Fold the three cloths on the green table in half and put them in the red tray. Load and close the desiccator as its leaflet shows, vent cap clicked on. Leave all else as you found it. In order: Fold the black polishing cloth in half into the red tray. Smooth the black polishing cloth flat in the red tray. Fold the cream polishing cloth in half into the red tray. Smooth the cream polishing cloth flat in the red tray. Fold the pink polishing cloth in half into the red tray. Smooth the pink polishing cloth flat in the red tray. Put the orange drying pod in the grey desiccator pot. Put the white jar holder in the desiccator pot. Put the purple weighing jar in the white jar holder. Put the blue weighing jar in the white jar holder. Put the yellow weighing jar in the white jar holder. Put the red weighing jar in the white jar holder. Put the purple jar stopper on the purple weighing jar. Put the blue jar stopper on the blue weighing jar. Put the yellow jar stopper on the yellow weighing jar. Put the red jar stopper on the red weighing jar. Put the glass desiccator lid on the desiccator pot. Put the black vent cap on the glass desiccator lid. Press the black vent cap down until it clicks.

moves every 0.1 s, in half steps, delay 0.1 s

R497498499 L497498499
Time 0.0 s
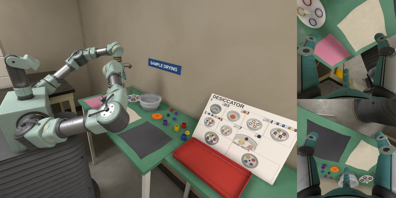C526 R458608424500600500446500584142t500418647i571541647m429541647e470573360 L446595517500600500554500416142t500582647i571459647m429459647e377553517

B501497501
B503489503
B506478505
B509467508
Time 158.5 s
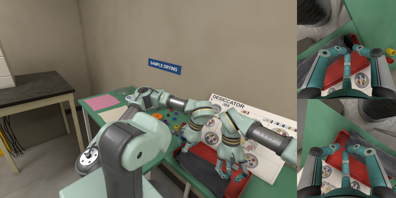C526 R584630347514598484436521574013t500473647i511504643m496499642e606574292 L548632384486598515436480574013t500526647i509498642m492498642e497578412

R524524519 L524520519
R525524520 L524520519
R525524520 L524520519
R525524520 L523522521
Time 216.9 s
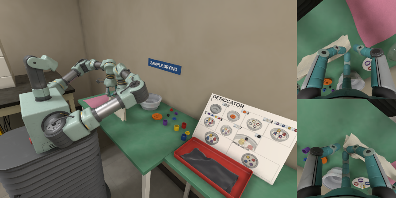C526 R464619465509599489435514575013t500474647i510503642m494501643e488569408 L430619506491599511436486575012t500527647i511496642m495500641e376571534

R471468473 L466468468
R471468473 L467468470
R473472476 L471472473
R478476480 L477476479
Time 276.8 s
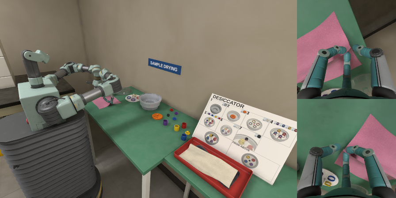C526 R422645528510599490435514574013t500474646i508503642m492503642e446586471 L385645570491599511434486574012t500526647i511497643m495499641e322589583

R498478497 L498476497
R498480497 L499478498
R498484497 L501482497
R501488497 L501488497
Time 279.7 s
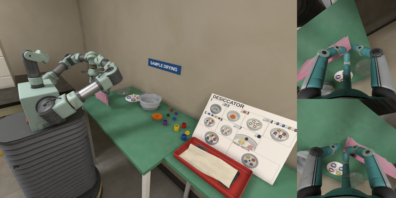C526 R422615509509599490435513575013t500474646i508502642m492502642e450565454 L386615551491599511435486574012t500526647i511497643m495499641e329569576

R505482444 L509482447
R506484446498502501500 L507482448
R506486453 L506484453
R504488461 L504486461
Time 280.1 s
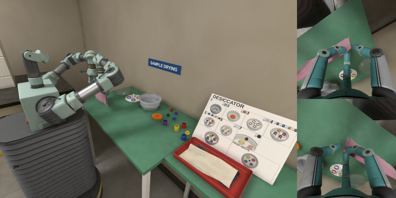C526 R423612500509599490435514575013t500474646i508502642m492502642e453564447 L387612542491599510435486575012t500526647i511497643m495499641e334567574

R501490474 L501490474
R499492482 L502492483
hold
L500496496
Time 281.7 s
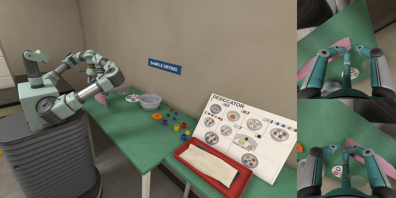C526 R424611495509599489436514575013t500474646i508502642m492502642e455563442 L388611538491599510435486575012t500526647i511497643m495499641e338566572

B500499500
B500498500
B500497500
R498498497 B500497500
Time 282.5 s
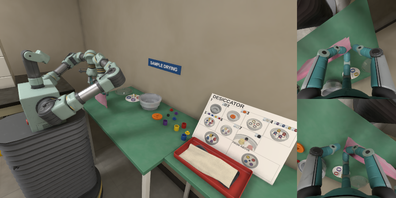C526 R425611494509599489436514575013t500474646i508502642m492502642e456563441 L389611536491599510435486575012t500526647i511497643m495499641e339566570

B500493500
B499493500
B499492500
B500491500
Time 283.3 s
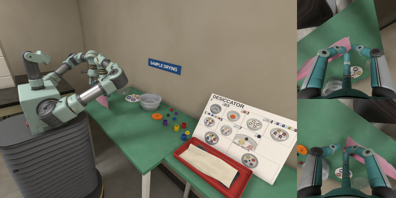C526 R429611488509599489436514575013t500474646i508502642m492502642e460563436 L394611531491599510435486575012t500526647i511497643m495499641e343566565

B499490500
B499489500
B500489500
B500488500
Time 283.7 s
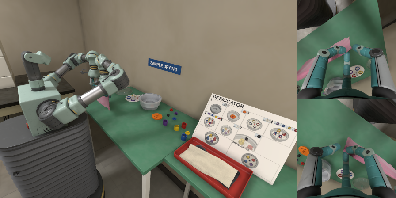C526 R432611485509599489436514575013t500474646i508502642m492502642e462563432 L396611527491599510435486575012t500526647i511497643m495499641e346566562

B500488500
B500488500
B500489500
B500489500
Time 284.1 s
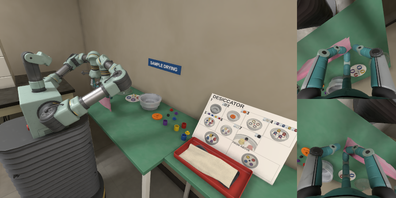C526 R435611481509599489436514575013t500474646i508502642m492502642e466563429 L399611524491599510435486575012t500526647i511497643m495499641e349566558

B499488500
B499488500
B500489500
B500489500
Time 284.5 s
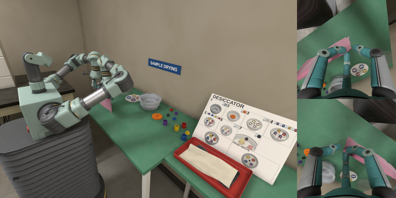C526 R438611477509599489436514575013t500474646i508502642m492502642e469563425 L402611520491599510435486575012t500526647i511497643m495499641e352566554

B500489500
B500490500
B500491500
B500491500
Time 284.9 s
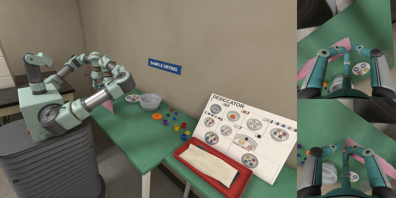C526 R441611474509599489436514575013t500474646i508502642m492502642e471563422 L405611517491599510435486575012t500526647i511497643m495499641e355566551

B499491500
B500491500
B500492500
B500493500
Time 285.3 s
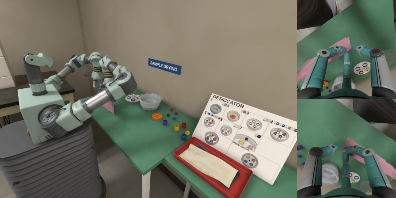C526 R443611471509599489436514575013t500474646i508502642m492502642e474563419 L407611514491599510435486575012t500526647i511497643m495499641e357566548

B499494500
B500494500
B500495500
B500495500
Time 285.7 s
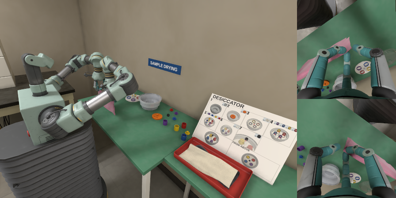C526 R444611469509599489436514575013t500474646i508502642m492502642e475563417 L409611512491599510435486575012t500526647i511497643m495499641e359566546

B500496500
hold
B500498500
hold
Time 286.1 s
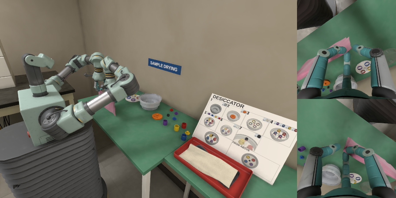C526 R446611468509599490436514575013t500474646i508502642m492502642e476563415 L410611511491599510435486575012t500526647i511497643m495499641e360566545

hold
hold
B500499500
B500498500
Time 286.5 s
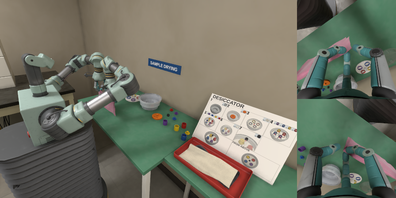C526 R446611468509599489436514575013t500474646i508502642m492502642e477563415 L410611510491599510435486575012t500526647i511497643m495499641e360566545

B500497500
B500496500
B500496500
B500495500
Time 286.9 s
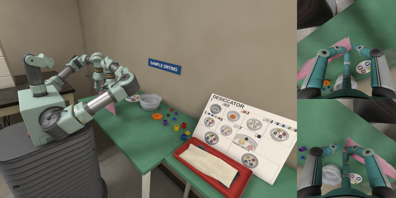C526 R446611467509599489436514575013t500474646i508502642m492502642e477563414 L411611510491599510435486575012t500526647i511497643m495499641e361566544

B500494500
B500493500
B499493500
B499493500
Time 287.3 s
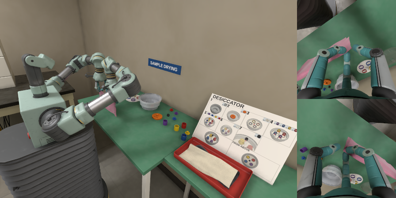C526 R448611465509599489436514575013t500474646i508502642m492502642e479563413 L412611508491599510435486575012t500526647i511497643m495499641e362566542

B500492500
B500491500
B500490500
B500490500
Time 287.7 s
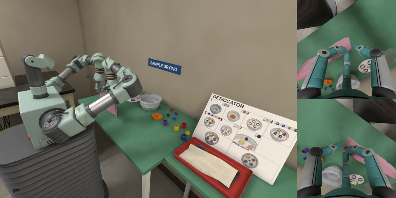C526 R450611463509599489436514575013t500474646i508502642m492502642e481563410 L414611505491599510435486575012t500526647i511497643m495499641e364566540

B500490500
B500490500
B500489500
B500489500
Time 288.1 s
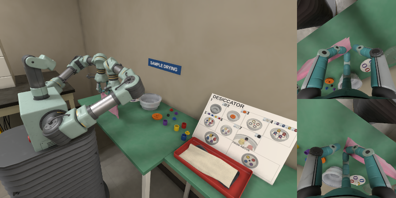C526 R453611459509599489436514575013t500474646i508502642m492502642e483563407 L417611502491599510435486575012t500526647i511497643m495499641e367566536

B499489500
B499489500
B500488500
B500488500
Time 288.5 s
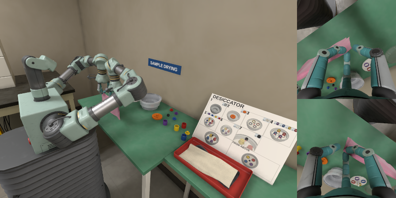C526 R456611456509599489436514575013t500474646i508502642m492502642e486563403 L420611498491599510435486575012t500526647i511497643m495499641e369566533

B500488500
B499488500
B500489500
B500489500
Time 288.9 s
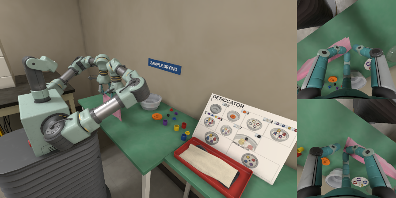C526 R459611452509599489436514575013t500474646i508502642m492502642e489563399 L423611494491599510435486575012t500526647i511497643m495499641e372566529

B500489500
B499489500
B500490500
B500490500
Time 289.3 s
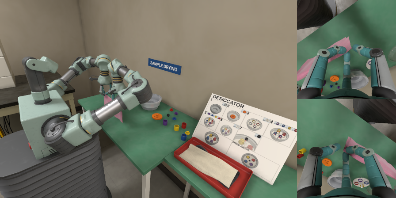C526 R462611448509599489436514575013t500474646i508502642m492502642e492563396 L426611491491599510435486575012t500526647i511497643m495499641e375566525

B500490500
B499491500
B500491500
B500492500
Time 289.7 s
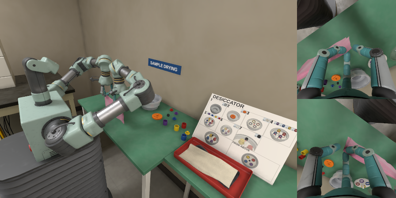C526 R464611445509599489436514575013t500474646i508502642m492502642e495563393 L428611488491599510435486575012t500526647i511497643m495499641e378566522

B500492500
B500493500
B500494500
B500495500
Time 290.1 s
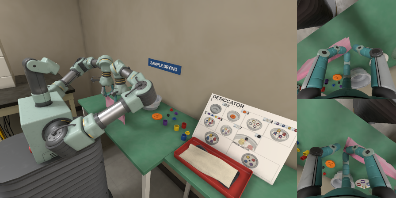C526 R466611443509599489436514575013t500474646i508502642m492502642e497563390 L430611485491599510435486575012t500526647i511497643m495499641e380566520

B500495500
B500496500
B500497500
R499498498 B500498500
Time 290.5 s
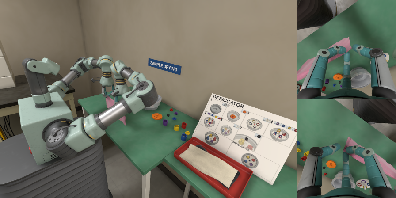C526 R467611442509599489436514575013t500474646i508502642m492502642e498563389 L431611484491599510435486575012t500526647i511497643m495499641e381566518

hold
B500499500
B499498500
B499496500
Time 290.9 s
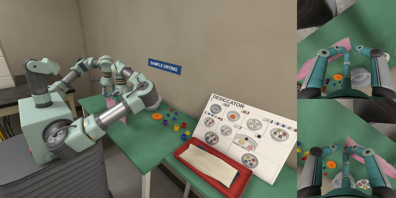C526 R467611441509599489436514575013t500474646i508502642m492502642e498563388 L432611484491599510435486575012t500526647i511497643m495499641e382566518

hold
B500498500
hold
B500499500
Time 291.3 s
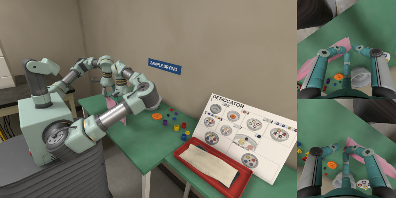C526 R468611440509599490436514575013t500474646i508502642m492502642e499563387 L432611482491599510435486575012t500526647i511497643m495499641e382566517

B500498500
B500497500
B500497500
B500496500
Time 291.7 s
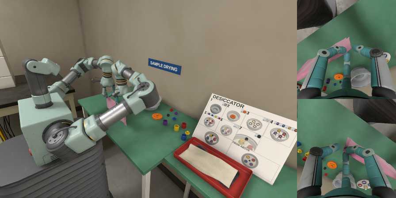C526 R468611440509599489436514575013t500474646i508502642m492502642e499563387 L433611482491599510435486575012t500526647i511497643m495499641e383566516

B500495500
B500495500
B500495500
B500494500
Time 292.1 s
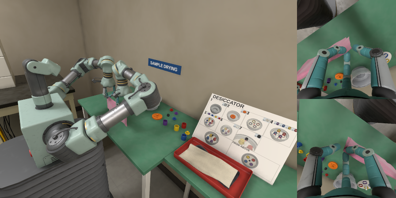C526 R470611438509599489436514575013t500474646i508502642m492502642e500563386 L434611481491599510435486575012t500526647i511497643m495499641e384566515

B500493500
B500492500
B500492500
B500491500
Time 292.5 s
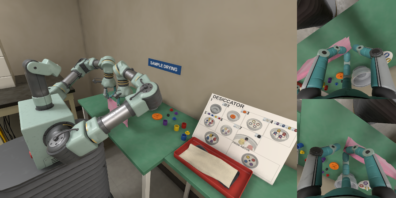C526 R472611436509599489436514575013t500474646i508502642m492502642e502563383 L436611479491599510435486575012t500526647i511497643m495499641e385566513

B500491500
B500491500
B500491500
B499490500
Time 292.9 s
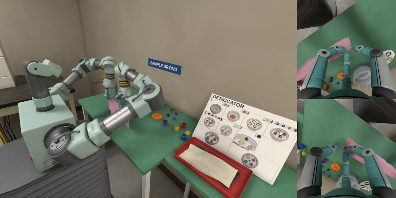C526 R474611433509599489436514575013t500474646i508502642m492502642e505563381 L438611476491599510435486575012t500526647i511497643m495499641e388566510

B499489500
B500489500
B500489500
B500489500
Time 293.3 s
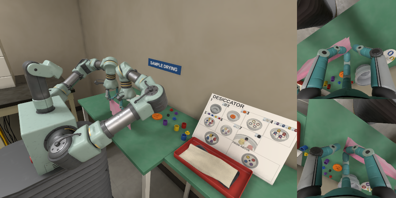C526 R477611430509599489436514575013t500474646i508502642m492502642e507563377 L441611472491599510435486575012t500526647i511497643m495499641e390566507

B500488500
B500488500
B499488500
B499489500
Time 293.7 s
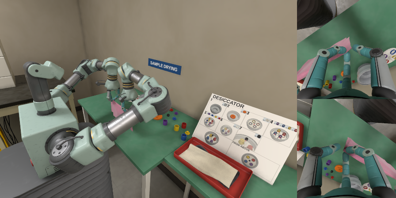C526 R480611426509599489436514575013t500474646i508502642m492502642e510563374 L444611469491599510435486575012t500526647i511497643m495499641e393566503

B500489500
B500488500
B500488500
B500488500
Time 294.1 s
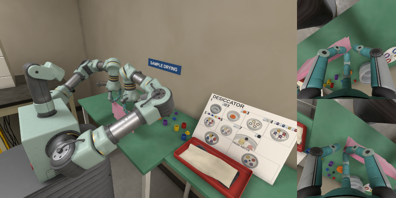C526 R483611423509599489436514575013t500474646i508502642m492502642e513563370 L447611465491599510435486575012t500526647i511497643m495499641e396566500

B500489500
B499489500
B499489500
B500489500
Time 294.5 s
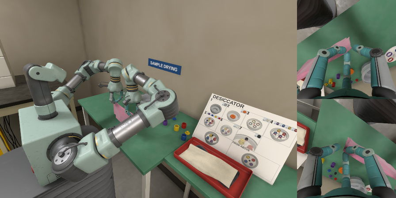C526 R486611419509599489436514575013t500474646i508502642m492502642e516563366 L450611461491599510435486575012t500526647i511497643m495499641e399566496

B500489500
B500490500
B500490500
B500491500
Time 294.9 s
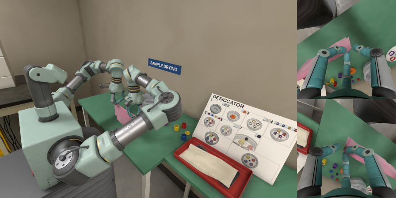C526 R488611415509599489436514575013t500474646i508502642m492502642e519563363 L453611458491599510435486575012t500526647i511497643m495499641e402566492

B499491500
B499491500
B500492500
B500492500
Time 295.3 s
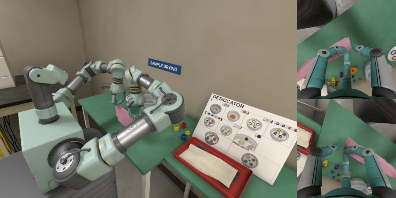C526 R490611413509599489436514575013t500474646i508502642m492502642e521563360 L454611455491599510435486575012t500526647i511497643m495499641e404566489

B500493500
B500493500
B500494500
B500495500
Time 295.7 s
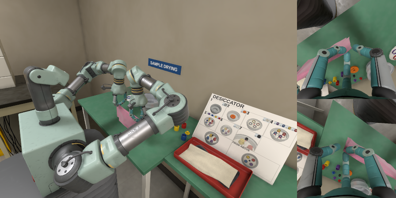C526 R493611410509599489436514575013t500474646i508502642m492502642e523563358 L457611453491599510435486575012t500526647i511497643m495499641e406566487

B500496500
B500496500
B500496500
hold
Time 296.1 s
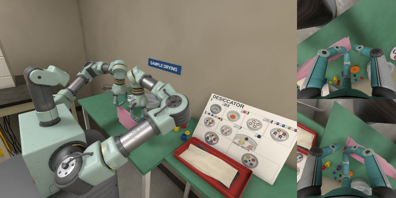C526 R494611409509599489436514575013t500474646i508502642m492502642e524563356 L458611451491599510435486575012t500526647i511497643m495499641e408566486

B500498500
hold
hold
B500499500
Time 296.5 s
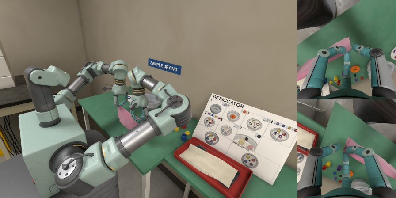C526 R494611408509599489436514575013t500474646i508502642m492502642e525563356 L458611451491599510435486575012t500526647i511497643m495499641e408566485

hold
B500497500
B500495500
B499493500
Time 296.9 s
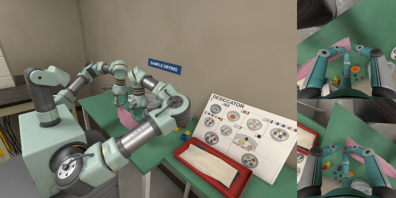C526 R494611408509599489436514575013t500474646i508502642m492502642e525563355 L458611450491599510435486575012t500526647i511497643m495499641e408566485

B499493500
B500492500
B500491500
B500490500
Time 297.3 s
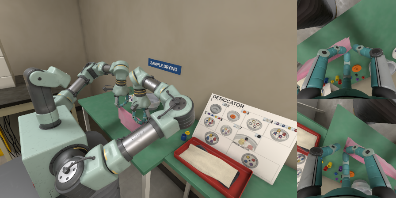C526 R496611405509599489436514575013t500474646i508502642m492502642e527563353 L460611448491599510435486575012t500526647i511497643m495499641e410566482

B500489500
B500489500
B499489500
B499489500
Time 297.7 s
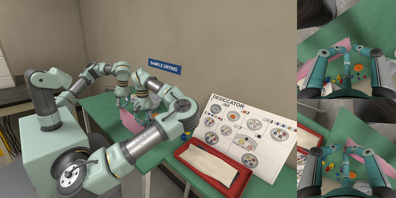C526 R499611402509599489436514575013t500474646i508502642m492502642e530563350 L463611444491599510435486575012t500526647i511497643m495499641e413566479

B500489500
B500490500
B500491500
B500492500
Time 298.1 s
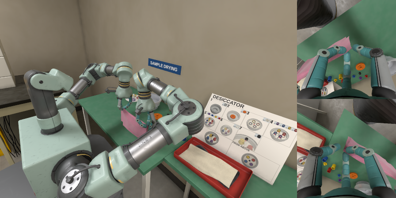C526 R502611399509599489436514575013t500474646i508502642m492502642e532563346 L466611441491599510435486575012t500526647i511497643m495499641e416566476

B500493500
B500494500
B500496500
B500497500
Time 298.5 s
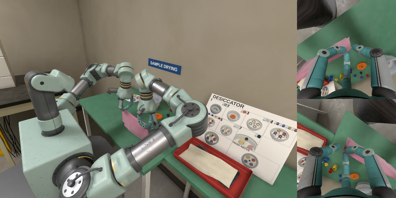C526 R504611396509599489436514575013t500474646i508502642m492502642e534563344 L468611439491599510435486575012t500526647i511497643m495499641e418566473

hold
hold
hold
B500499500
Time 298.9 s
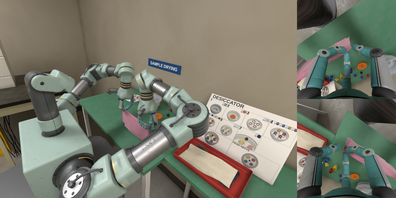C526 R504611396509599489436514575013t500474646i508502642m492502642e535563343 L468611438491599510435486575012t500526647i511497643m495499641e418566473

B500497500
B500496500
B500496500
B500495500
